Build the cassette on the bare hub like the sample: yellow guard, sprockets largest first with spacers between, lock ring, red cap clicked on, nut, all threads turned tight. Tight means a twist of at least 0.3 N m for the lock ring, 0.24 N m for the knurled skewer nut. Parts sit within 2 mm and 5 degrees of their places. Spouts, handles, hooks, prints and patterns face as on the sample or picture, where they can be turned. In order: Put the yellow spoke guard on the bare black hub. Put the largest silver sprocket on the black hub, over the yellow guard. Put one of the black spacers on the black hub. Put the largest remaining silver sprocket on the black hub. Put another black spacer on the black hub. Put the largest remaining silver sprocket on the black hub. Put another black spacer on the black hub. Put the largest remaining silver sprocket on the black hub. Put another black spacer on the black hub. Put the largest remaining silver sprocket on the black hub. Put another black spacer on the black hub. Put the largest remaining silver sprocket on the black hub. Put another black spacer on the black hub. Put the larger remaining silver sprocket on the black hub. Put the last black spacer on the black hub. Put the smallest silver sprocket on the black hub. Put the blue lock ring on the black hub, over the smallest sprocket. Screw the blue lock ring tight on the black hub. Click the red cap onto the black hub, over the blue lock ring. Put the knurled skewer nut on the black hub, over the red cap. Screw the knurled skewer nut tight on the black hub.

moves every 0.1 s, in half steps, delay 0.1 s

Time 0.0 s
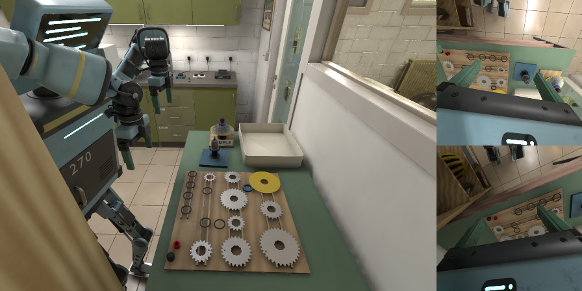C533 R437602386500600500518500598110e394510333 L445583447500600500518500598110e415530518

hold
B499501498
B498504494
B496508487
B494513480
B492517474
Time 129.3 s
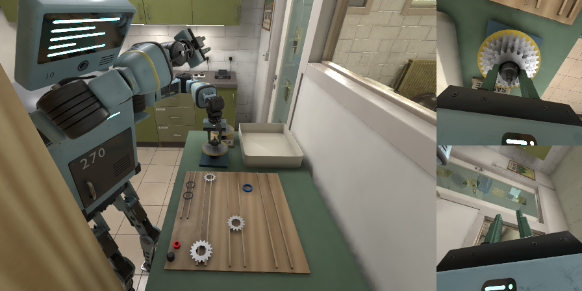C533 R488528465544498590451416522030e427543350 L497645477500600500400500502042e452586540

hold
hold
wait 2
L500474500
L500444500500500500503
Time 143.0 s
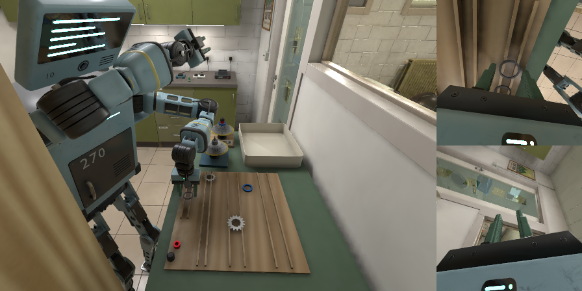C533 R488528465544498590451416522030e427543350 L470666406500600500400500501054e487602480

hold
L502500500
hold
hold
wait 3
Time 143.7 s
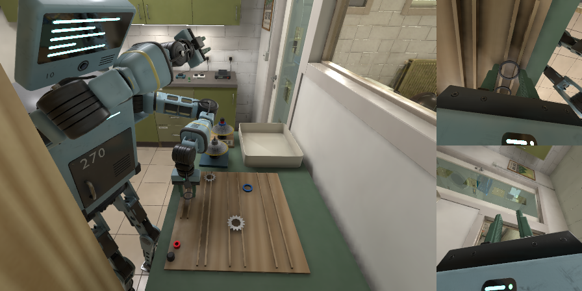C533 R488528465544498590451416522030e427544350 L470666406500600500400500501042e487602480

L500474500
L502446504
L509422520
L516412539
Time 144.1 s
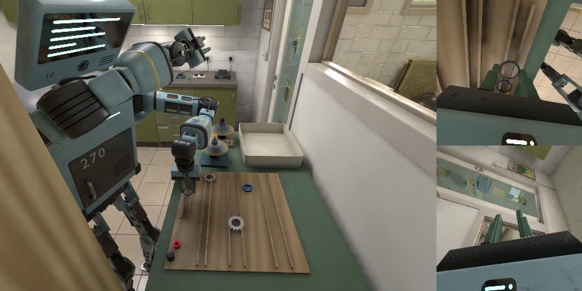C533 R488528465544498590451416522030e427543350 L471656407500600500400500501042e487597482

L525410561
L530414581
L533416588e475450593
L535420590e467454592
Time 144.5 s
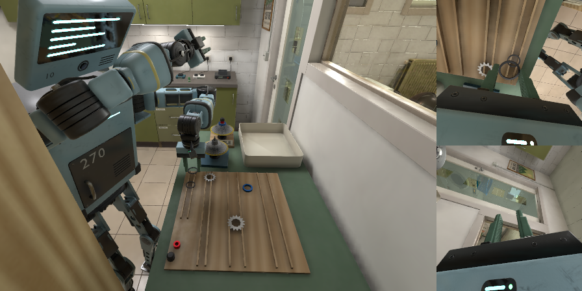C533 R489528465544498590451416522030e427544350 L476637423500600499400500502042e484586500

L539434596e455468595
L542454604
L544476614
L544496618
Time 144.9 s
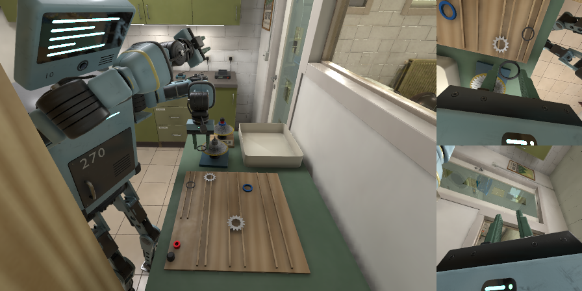C533 R488527465544498590451416522030e427543350 L484627442500600499400500502042e476582516

L546500618
L544502618
L538512604
L533524584
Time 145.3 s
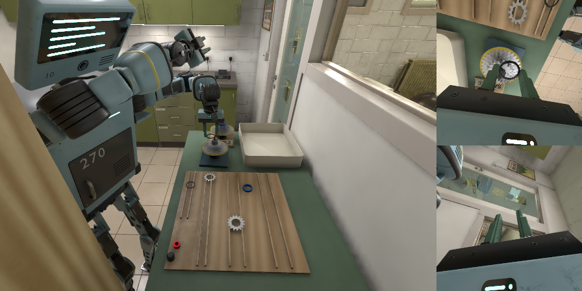C533 R488528465544498590451416522030e427544350 L494628470500600499400500502042e456583537

L521536553
L509544524
L502544506
L500536500
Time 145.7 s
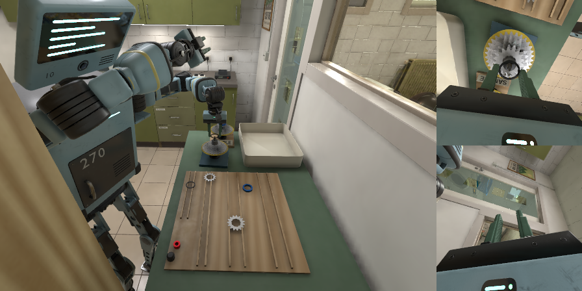C533 R489528465544498590451416522030e427544350 L497635477500600500400500502042e452584540

L500520498
hold
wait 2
L500502502
L498504502
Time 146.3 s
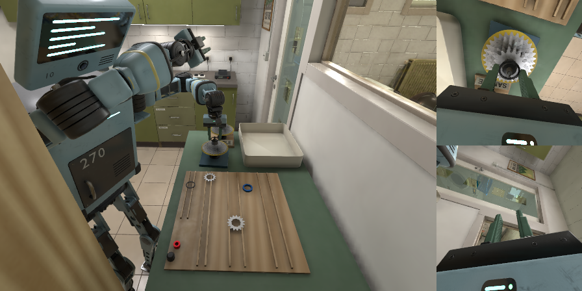C533 R488528465544498590451416522030e427543350 L497639477500600500400500502042e452585540

L498510502
L500514500
L500518500
L500516500
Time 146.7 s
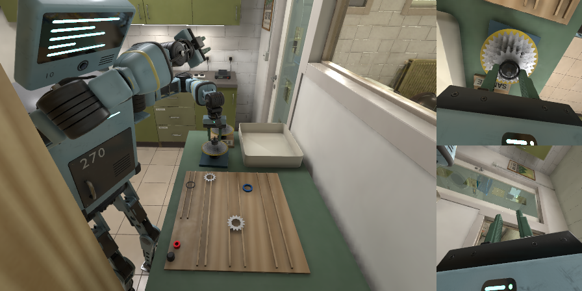C533 R488528465544498590451416522030e427544350 L497641478500600500400500502042e452585540

L500510500
hold
L500500500
hold
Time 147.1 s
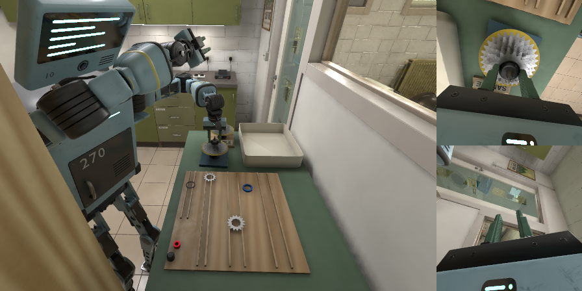C533 R488528465544498590451416522030e427544350 L497643478500600500400500502042e452585540

hold
L500504500
L500510500
L500512500500500500510
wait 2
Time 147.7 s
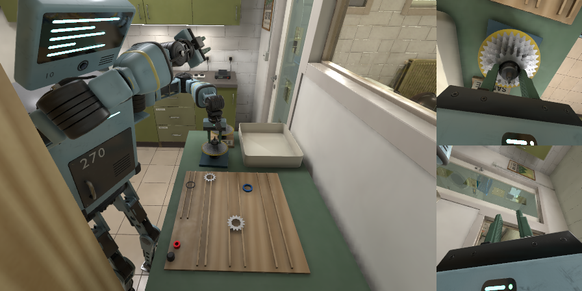C533 R489528465544498590451416522030e427544350 L497645478500600500400500502052e452586540

hold
hold
hold
L500474500
L502448498
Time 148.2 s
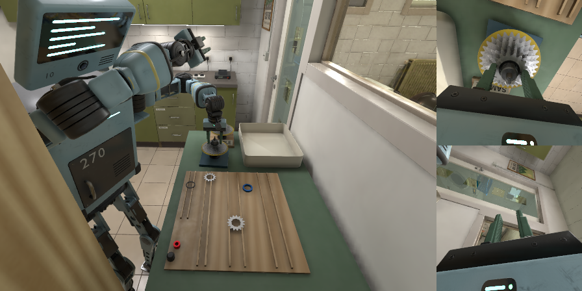C533 R489528465544498590451416522030e427544350 L497644478500600500400500502052e452586540

L504428494
L505424482500496500517
L511442443500476500500e548488465
L519468405500454500516
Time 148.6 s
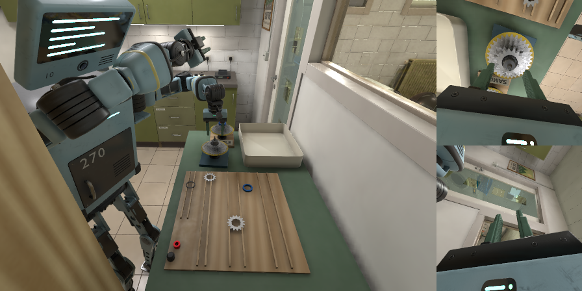C533 R488528465544498590451416522030e427543350 L497629475500600499400500498067e453584539

L526488382502444500500
L527496374500442500500
L525500372500442500500
L523502375500442500500
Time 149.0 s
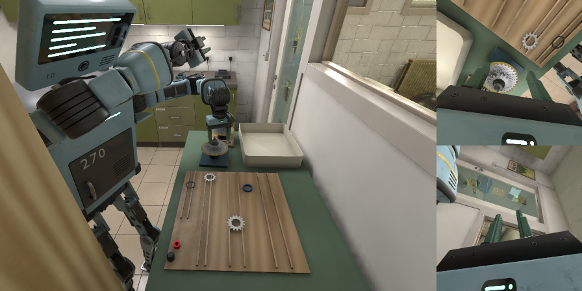C533 R489528465544498590451416522030e427543350 L503626449500600500409500458076e471583522

L525502376500444498500e558492391
L525504376500444498500e548490387
L525510376498444498500
L526520378498446498500
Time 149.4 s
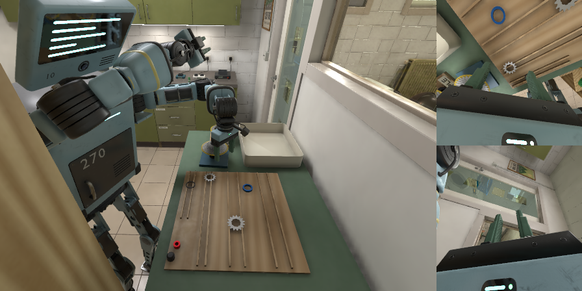C533 R489528465544498590451416522030e427543350 L508627422500600501434500425076e485581498

L524536383500444498500
L524548387500440498500
L524554389498440500500
L524556389498442498500
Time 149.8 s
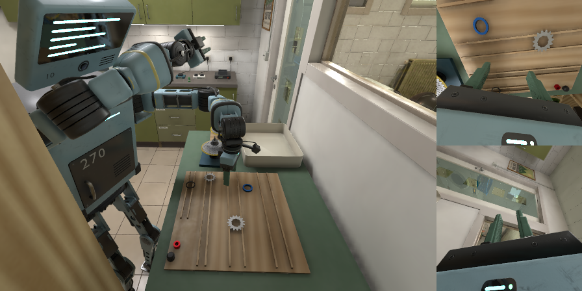C533 R489528465544498590451416522030e427543350 L514636394499600500476500403076e489585466

L523558397500442498500
L519560407500442498500
L514568433498462498500
L510572461
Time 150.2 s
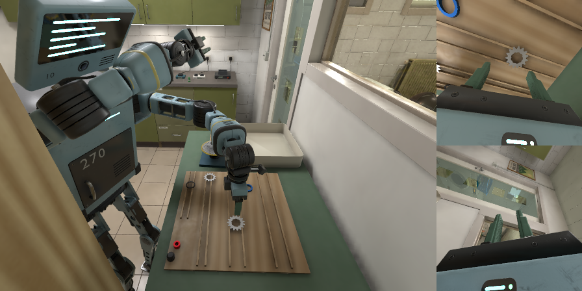C533 R488528465544498590451416522030e427543350 L518649374500600500514500401076e485592444

L507566484
L504548496
L502526502500500500500
hold
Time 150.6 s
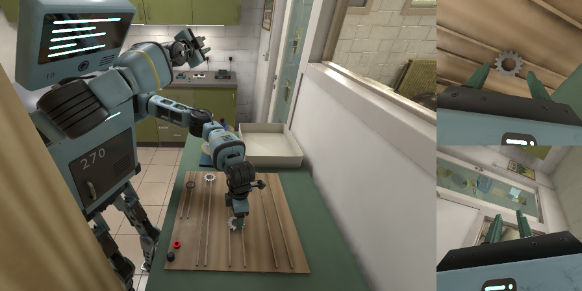C533 R489528465544498590451416522030e427543350 L519659372500600500515500401076e482596440

L500500500
hold
L500502500
L500516500
L500530500
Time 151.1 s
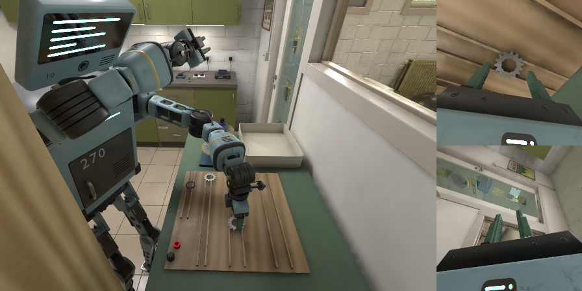C533 R488528465544498590451416522030e427543350 L519660372500600500515500401076e482597439

L500530500
L500520502
L500510500
L500506500500500500478
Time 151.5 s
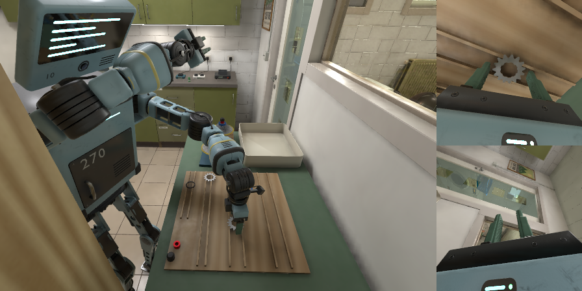C533 R489528465544498590451416522030e427543350 L519666372500600500515500401076e481600439

hold
L500502502
hold
hold
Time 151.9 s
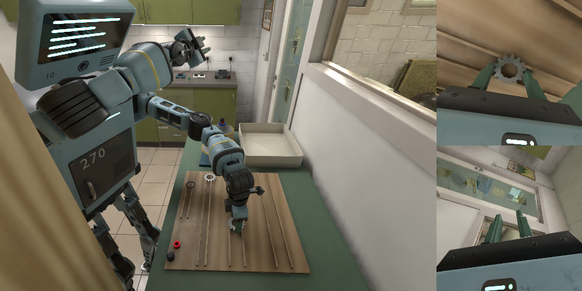C533 R488528465544498590451416522030e427543350 L519666372500600500514500401062e481600439

hold
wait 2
L500472502
L500442506500502500500
L497424520500514500500
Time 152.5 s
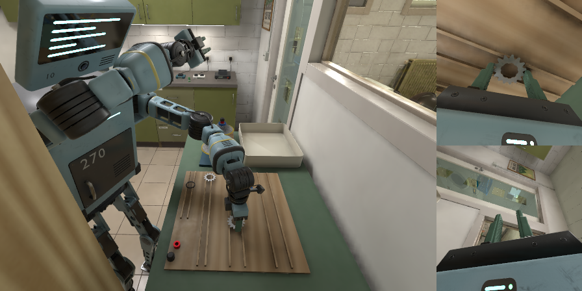C533 R489528465544498590451416522030e427544350 L519662373500600500514500401062e482599439

L492430536500528500500
L491438553500548500500
L487446563500566502500
L486452571500572502500
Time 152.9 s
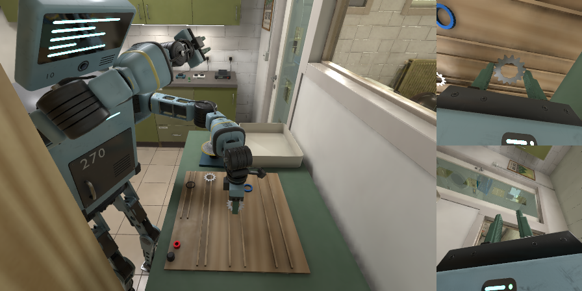C533 R488528465544498590451416522030e427543350 L517648381501600500487500401062e487592450

L484450577500574502500
L484450579500574502500
L484450577502574502500
L484452577502574500500
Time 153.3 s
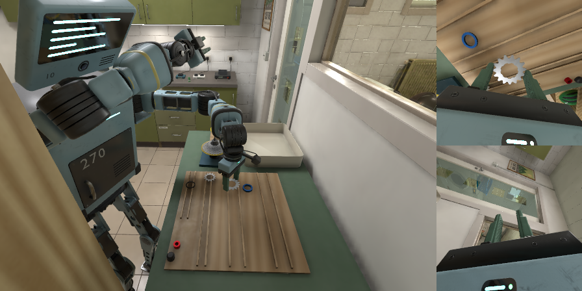C533 R488528465544498590451416522030e427544350 L513637398500600500437500422062e489586469

L484456575500572502500
L484464579500572502500e488480577
L484470583500574502500
L483480591502574500500
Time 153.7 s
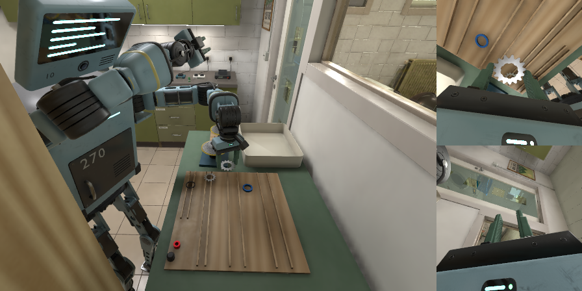C533 R488528465544498590451416522030e427544350 L510628415500600499406500467062e488582486

L481492595502574502500
L481496595500574502500
L481500593500574502500
L481500593500576500500
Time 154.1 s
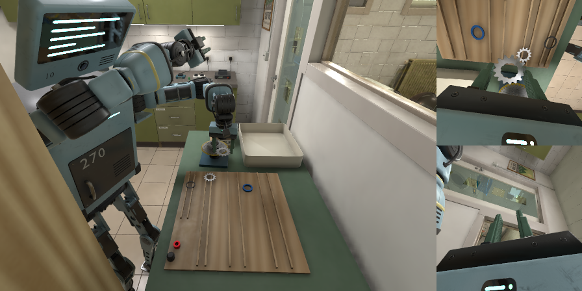C533 R489528465544498590451416522030e427544350 L506626435500600500402500521062e482582505

L481500593502576500500
L481500593502574502500
L481500591500574502500
L481498591500574502500
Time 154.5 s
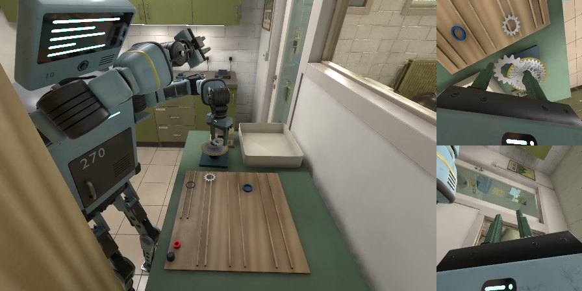C533 R488528465544498590451416522030e427544350 L502627455500600500428500569062e471583522

L481500591502574500500
L482510581502568500500
L486522567500558502500
L492538542500536502500
